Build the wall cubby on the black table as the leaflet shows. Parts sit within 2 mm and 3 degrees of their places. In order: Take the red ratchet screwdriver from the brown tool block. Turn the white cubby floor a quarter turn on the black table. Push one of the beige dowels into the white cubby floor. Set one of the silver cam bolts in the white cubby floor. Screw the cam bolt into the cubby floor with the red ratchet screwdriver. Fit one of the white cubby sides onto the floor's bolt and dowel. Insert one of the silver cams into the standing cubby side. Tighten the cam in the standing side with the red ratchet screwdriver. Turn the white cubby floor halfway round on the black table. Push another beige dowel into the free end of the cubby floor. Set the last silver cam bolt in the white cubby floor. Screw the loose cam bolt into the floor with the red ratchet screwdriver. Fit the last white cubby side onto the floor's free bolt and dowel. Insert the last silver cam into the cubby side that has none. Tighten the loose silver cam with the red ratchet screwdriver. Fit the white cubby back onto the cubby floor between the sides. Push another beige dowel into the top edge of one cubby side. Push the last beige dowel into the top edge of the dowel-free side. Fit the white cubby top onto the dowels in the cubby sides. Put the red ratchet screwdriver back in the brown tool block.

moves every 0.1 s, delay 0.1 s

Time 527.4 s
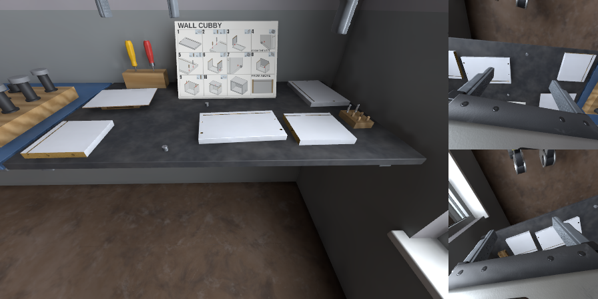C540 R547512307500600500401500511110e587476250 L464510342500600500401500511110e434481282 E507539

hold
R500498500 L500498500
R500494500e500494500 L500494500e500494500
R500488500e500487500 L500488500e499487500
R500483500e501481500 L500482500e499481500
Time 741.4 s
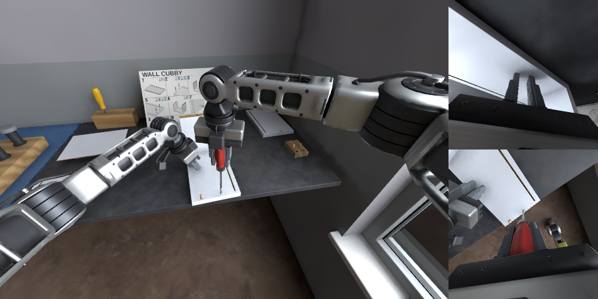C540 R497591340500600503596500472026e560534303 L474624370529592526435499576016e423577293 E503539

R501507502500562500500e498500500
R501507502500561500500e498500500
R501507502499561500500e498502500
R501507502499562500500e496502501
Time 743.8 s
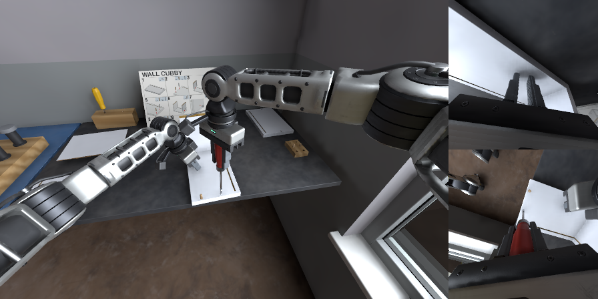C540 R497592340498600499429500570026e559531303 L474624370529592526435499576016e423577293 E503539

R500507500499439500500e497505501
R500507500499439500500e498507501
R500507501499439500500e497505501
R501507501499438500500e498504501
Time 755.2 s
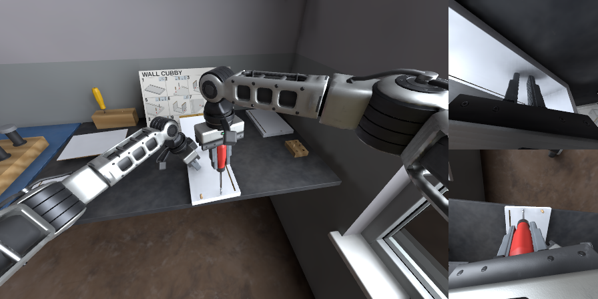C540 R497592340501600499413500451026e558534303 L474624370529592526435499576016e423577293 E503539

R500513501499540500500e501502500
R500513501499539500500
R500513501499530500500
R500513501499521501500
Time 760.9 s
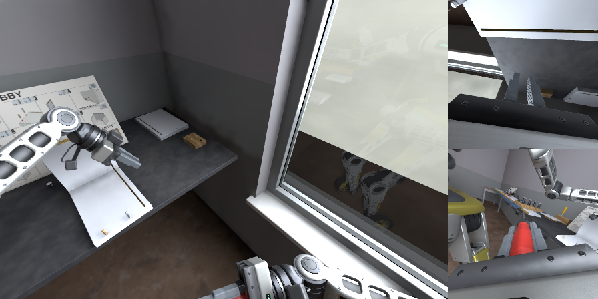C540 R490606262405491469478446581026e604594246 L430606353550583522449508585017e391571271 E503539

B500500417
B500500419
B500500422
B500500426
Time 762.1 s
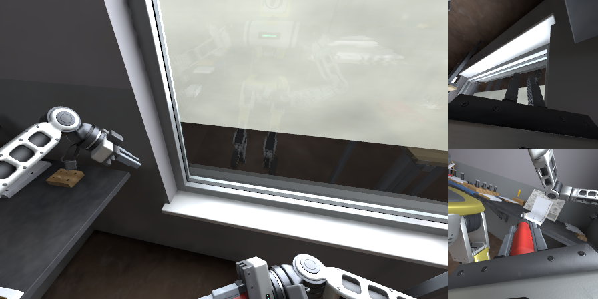C540 R490606262405491469478446581026e604594246 L430606353550583522449508585017e391571271 E503539

B500500486
L499500500
L499500500 B495500503
B486500512
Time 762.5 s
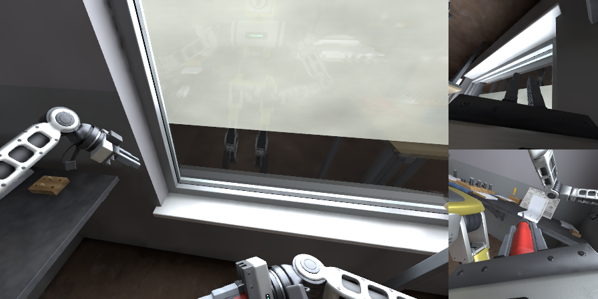C540 R490606262405491469478446581026e604594246 L429606353550583523448508585017e390571270 E503539

B476500521
R499499498 L499499498 B466499529
B457498536
B450498543
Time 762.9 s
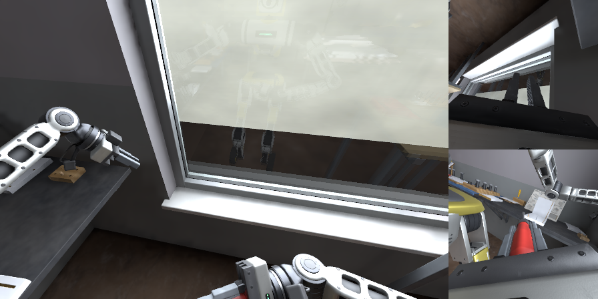C540 R490606262405491469478446581026e604594245 L429607353550583522448508585017e390571270 E503539

L500499499 B443498549
B438497553
B434496557
L500499499 B431496559
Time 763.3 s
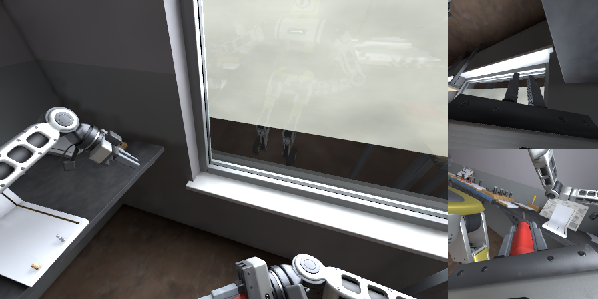C540 R490606262405491469478446581026e604594245 L429607353550583523449508585017e391571270 E503539

B430496560
B431496560
B433496559
B436497556
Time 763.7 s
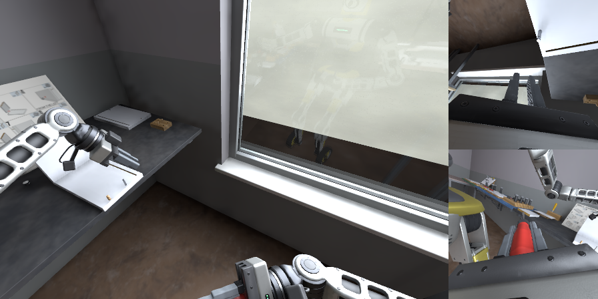C540 R490606262405491469478446581026e603594244 L429606353551583523448508585017e389571264 E503539

B441497551
B447498546
B454498540
L501501501 B462499533
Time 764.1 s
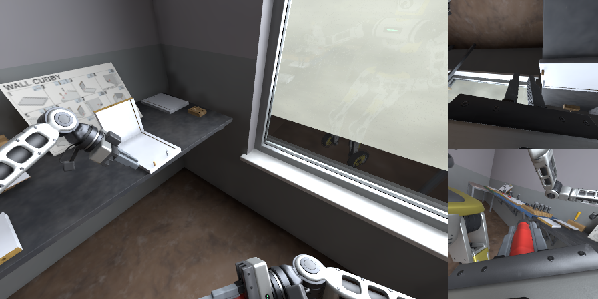C540 R490606262405491469479446581026e604594246 L429606353551583523448508585017e390571270 E503539

B471499525
B480500517
L501500502 B490500509
hold
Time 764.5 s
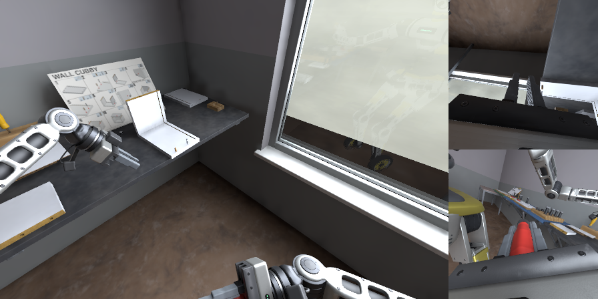C540 R490606262405491469479446581026e604594246 L429606353550583523448508585017e390571269 E503539

L501501501
hold
hold
hold
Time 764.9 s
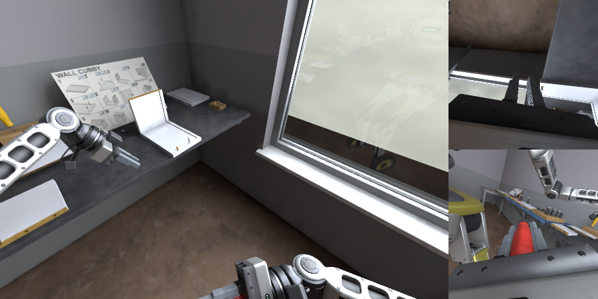C540 R490606262405491469478446581026e604594246 L429606353550583523448508585017e390571270 E503539

E512499
E538497
E572494
E603491
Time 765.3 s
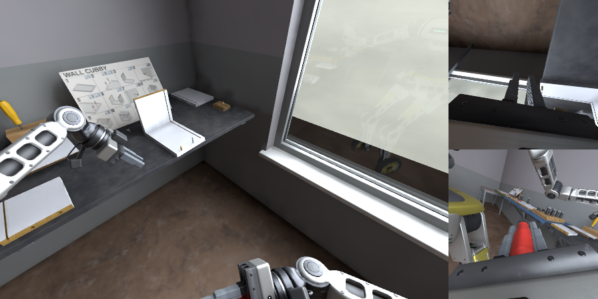C540 R491606262405491471480446582026e604594243 L432606355551583521450508586017e391571273 E505539

E620490
E619490
E600492
E566494
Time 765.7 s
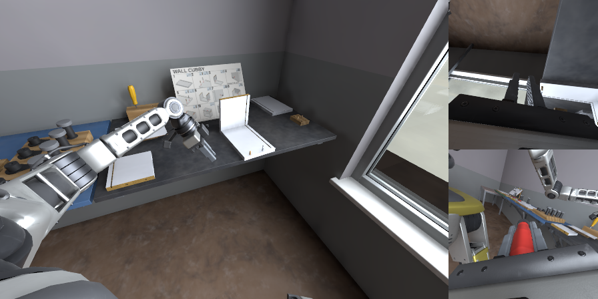C537 R508607263402491519521446582026e600595194 L499607372555583495496508600017e425572318 E532537

hold
hold
hold
hold
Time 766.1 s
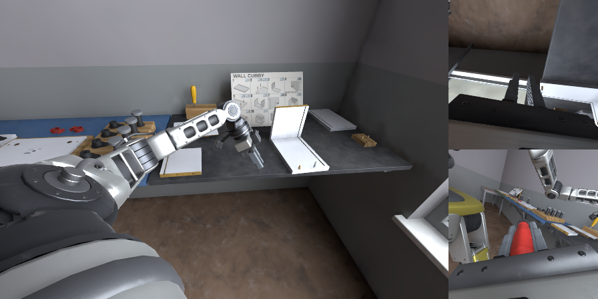C536 R516607261409491540538446575026e590596173 L532608369553583483519508598017e447572333 E545535

hold
hold
L488503506504507504500
L474507513509514507540
L459510521512517511540
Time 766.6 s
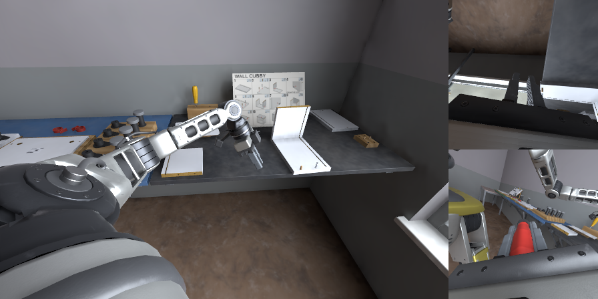C536 R516607261409491540539446575026e589596172 L531608370550585483523506597017e448572334 E546535

L449512526513518513540
L444510529512516513540
L442508529510513513540
L441506528509510512513
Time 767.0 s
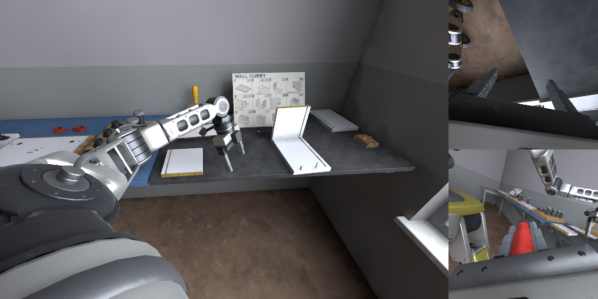C536 R516607261409491540539446575026e589596172 L511613380531594488546496589096e443567335 E546535

L442505527507508511500
L441505525506506510500
L440504524505505509500
L439503521504504509500
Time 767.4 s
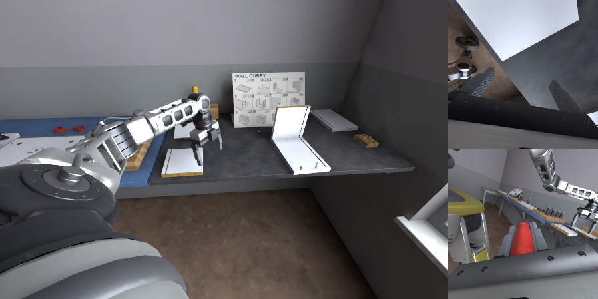C536 R516607261409491540539446575026e589596172 L482615392512599496558496581109e436562334 E546535

L441502519503504508500
L450502515502503507500
L462502510501501505500
L479501505501500503500
